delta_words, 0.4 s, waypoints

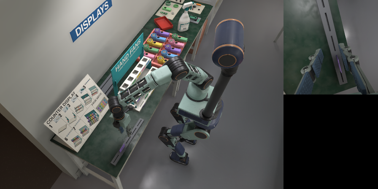R -102 1163 561, 12 99 -5, 87 -13 -48, 42. Base. Camera 1266, 0 81 59, 100 0 0

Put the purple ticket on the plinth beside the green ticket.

R left 26 down 10 near 53 tipaway 0 B500500500
